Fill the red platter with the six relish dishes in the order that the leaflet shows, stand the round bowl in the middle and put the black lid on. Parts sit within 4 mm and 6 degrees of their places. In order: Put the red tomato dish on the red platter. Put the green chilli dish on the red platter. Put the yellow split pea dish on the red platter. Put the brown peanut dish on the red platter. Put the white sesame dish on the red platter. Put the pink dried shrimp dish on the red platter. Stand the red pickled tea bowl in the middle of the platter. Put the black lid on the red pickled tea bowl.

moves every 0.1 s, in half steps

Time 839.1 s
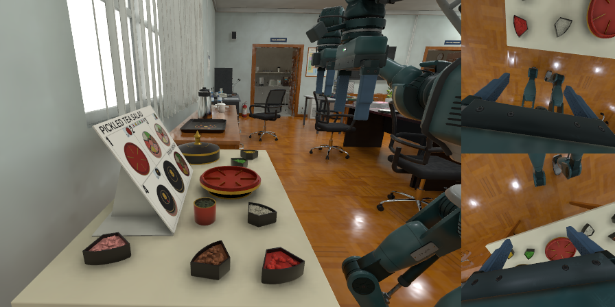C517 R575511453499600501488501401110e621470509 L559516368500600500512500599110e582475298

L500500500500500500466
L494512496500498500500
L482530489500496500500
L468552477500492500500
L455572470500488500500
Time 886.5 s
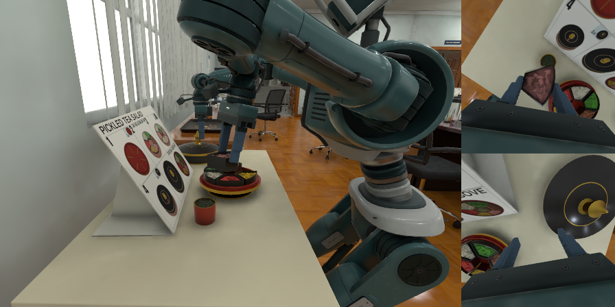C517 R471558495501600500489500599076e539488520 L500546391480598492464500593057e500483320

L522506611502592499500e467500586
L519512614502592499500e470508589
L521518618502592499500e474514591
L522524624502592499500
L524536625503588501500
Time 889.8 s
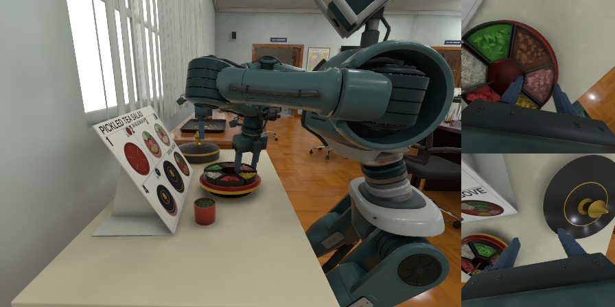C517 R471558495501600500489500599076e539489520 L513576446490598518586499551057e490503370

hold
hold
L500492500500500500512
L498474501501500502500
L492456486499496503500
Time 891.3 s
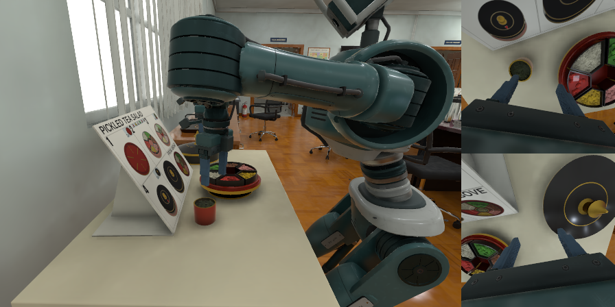C517 R470558495501600500489500599076e539489520 L489566397497600502544500590076e494497323

L474528448496484495500
L484526470498492496500
L492516488
hold
L500500500
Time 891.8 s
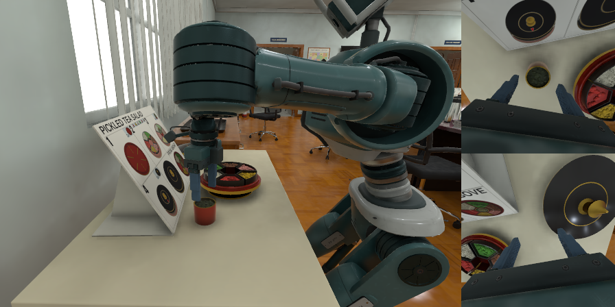C517 R471558495501600500489500599076e539489520 L485570390500600500537500593076e497500317

hold
L500508500
L500530500
L499544498
L499544498
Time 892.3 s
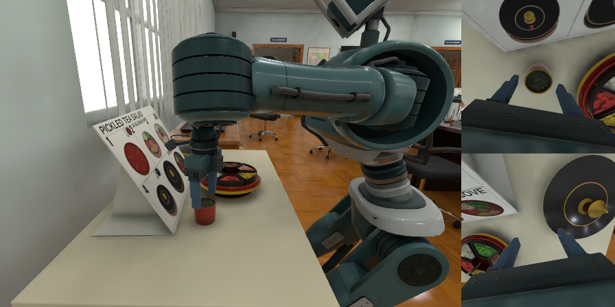C517 R470558495501600500489500599076e539489520 L485577389499600500537500593076e496503318

L500532500498500501460
L500520500498500501460
L500508500500498500460
L500502500502498499460
L500502500500500500490
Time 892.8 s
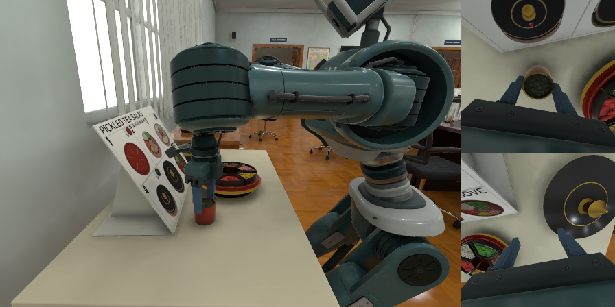C517 R471558495501600500489500599076e539489520 L485580389499600500536500593058e496505319

L500502500500500500490
L500502500500500500490
hold
hold
L501480502
L502456504
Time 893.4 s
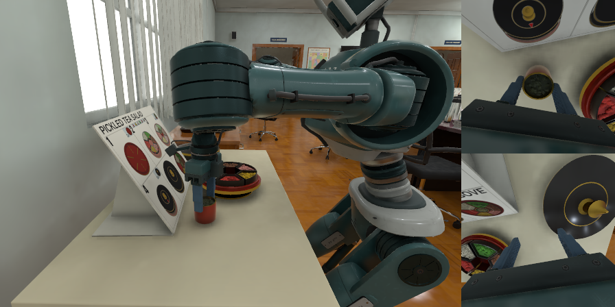C517 R470558495501600500489500599076e539489520 L485578390499600500536501593058e496504319

L505430520e499464507
L513418538e492454530
L520420563
L528434584
L532454598
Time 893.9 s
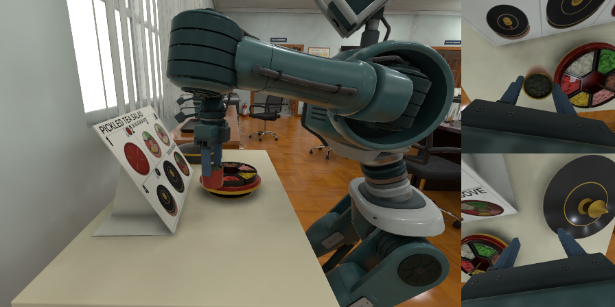C517 R471558495501600500489500599076e539489520 L490559404499600499536501593058e493495328

L533468606
L535482609e486484608
L536492607e494488606
L534504599
L528514584
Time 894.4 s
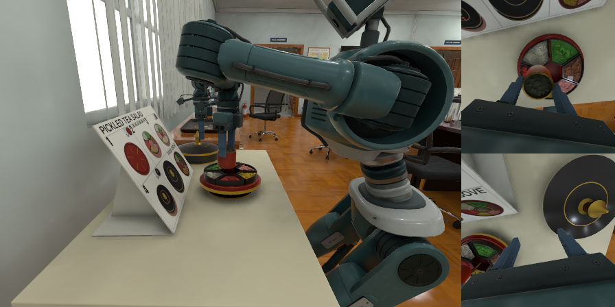C517 R471558495501600500489500599076e539489520 L498557431500600499536501593058e490491356

L519522560
L511526534
L505518515
hold
L500500500
hold
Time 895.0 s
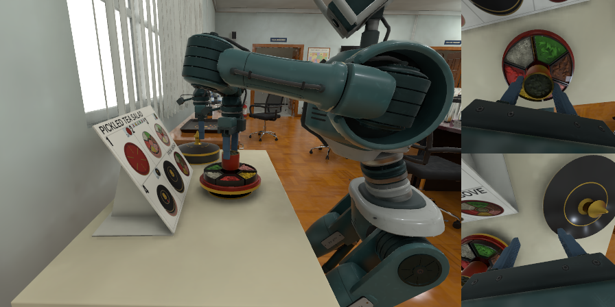C517 R470558495501600500489500599076e539489520 L501561438500600500536500593058e490494366

L500502500
L500508500
L500520500
L500534500
L500542500501500502500
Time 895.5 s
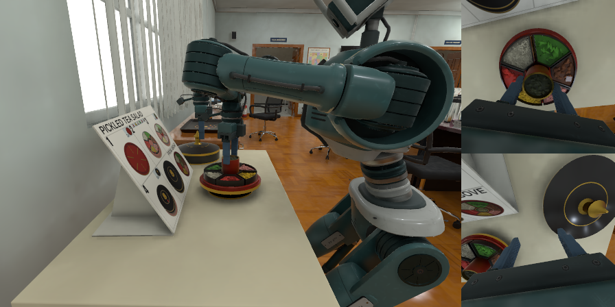C517 R471558495501600500489500599076e539489520 L501566438500600500536500593058e490497366

L499538498
L500526500
L502516499
L500508500
hold
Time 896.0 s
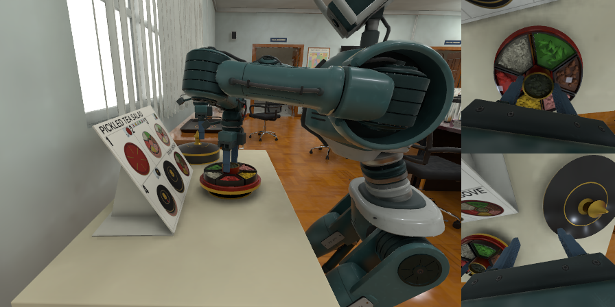C517 R471558495501600500489500599076e539489520 L501572438499600500536500593058e490500367

hold
L500500500500500500510
L500500500500500500507
hold
hold
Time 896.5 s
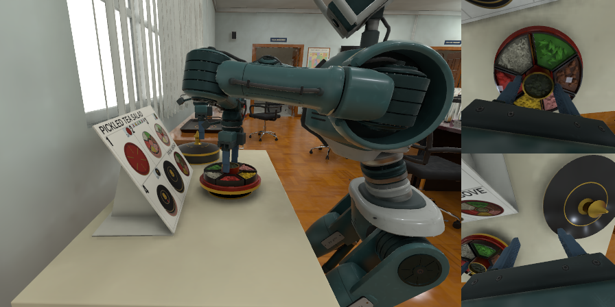C517 R471558495501600500489500599076e539489520 L501572438499600500536501593065e490500367

R499500503500502500481 L500496500500500500513
R492496521500508500500 L500478500
R485488544500516500500 L497458493
R476478573500532500500 L490448463500494500500
R470470589500546500500 L480450428499488498500
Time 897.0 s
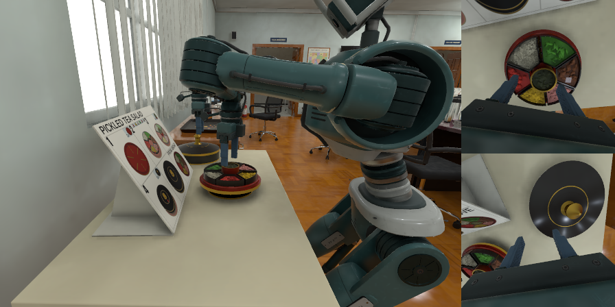C517 R467555506501600500507500600057e539489521 L499563433499600500534500594078e490496363

R467474592500550500500 L472464401499480498500e500472399
R470482584501544502500 L471482388499476498500e507478385
R479504560501532502500 L468492383500472500500
R487522534500520500500 L468498383499470498500
R494520516502510499500 L467500381499470498500
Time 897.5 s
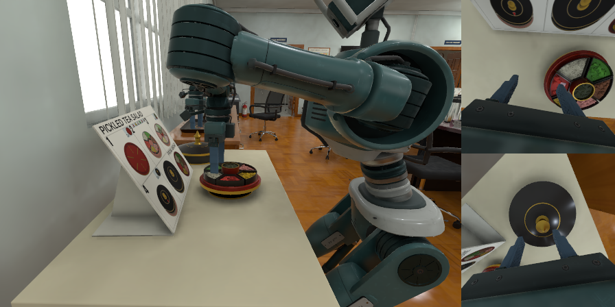C517 R461554522500600499537500593057e536492519 L491559403500600500511500599078e492492333

L467500381499472498500
L470496391498476501500
L474496406498482501500
L480496428499488498500
L486496449499492498500e526500461
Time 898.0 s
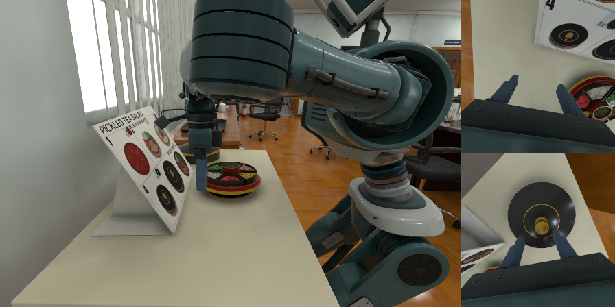C517 R461555522500600500537500593057e535492518 L484558379500600500493500600078e503495308

L492496473e514494483
L498498492
hold
hold
R501506511
R503514521498500501500
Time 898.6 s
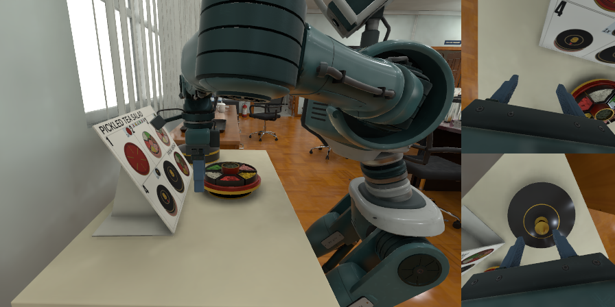C517 R461555523500600500537500593057e535493518 L484558377500600500492500600078e505494306

R503530516
R501544506
R500556500
R500558500
R500548500
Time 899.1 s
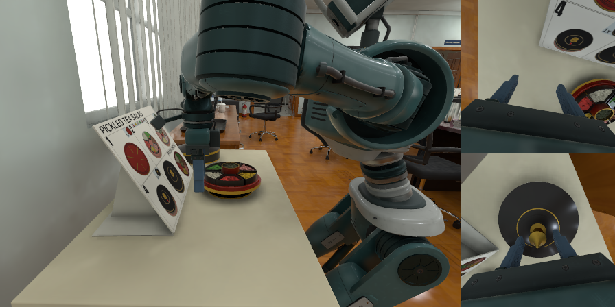C517 R462567525500600500537500593057e535498519 L484558377500600500492500600078e505494306

R499534498501500502460
R499518498501500502460
R502510499500500500460
R501502502500500500460
R500500500500500500466
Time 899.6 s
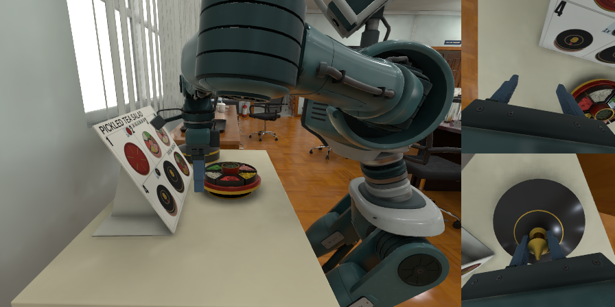C517 R462572525500600500537500593033e535501519 L484558377500600500492500600078e505494306

hold
hold
R502478499
R506454495500498500500
R523428478500488500500
R543420458500478500500e543446526
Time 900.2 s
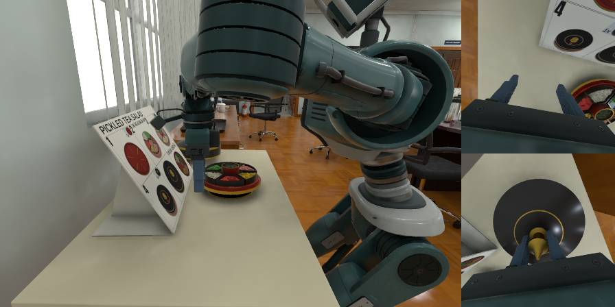C517 R464564523500600500533500594033e538496521 L484558377500600500492500600078e505494306

R558426438500470500500e553444529
R569438420500464500500
R570452408499458498500
R569460402497454499500
R565470397497452499500
